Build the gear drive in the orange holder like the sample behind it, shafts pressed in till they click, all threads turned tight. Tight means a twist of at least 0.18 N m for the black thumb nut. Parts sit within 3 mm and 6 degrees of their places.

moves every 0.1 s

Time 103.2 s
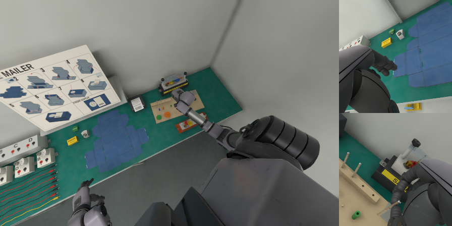C569 R514702356497600506449493586000t515537608i521551609m505544565r488541557l473539553e580650270 L402681208500600500574500433096t515512623i526395624m505394625r484394622l460398603e477644135

R540483457500483500500
R540484458499483500500
R538486460499482500500r500501499l500501499
R536488462499482500500
R536492461499488501500
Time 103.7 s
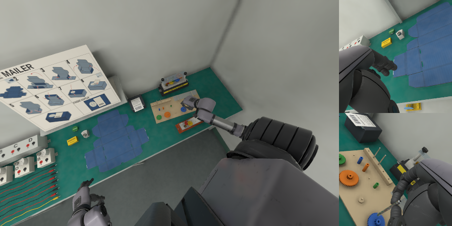C569 R533694335495600505425493566000t515537608i521551609m505545563r488542556l472540551e616632267 L402681208500600500574500433096t515512623i526395624m505394625r484394622l460398603e477644135

R536495460499494501500
R530499466
R521501477
R510501489499500500500
hold
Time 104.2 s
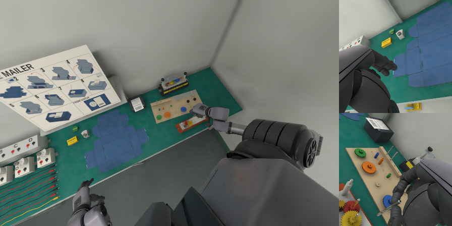C569 R546692321494600504422493562000t515537608i521551609m505545563r488543556l472540551e632615264 L402681208500600500574500433096t515512623i526395624m505394625r484394622l460398603e477644135

hold
hold
hold
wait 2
R501508500499500499500
R501516501498500497500
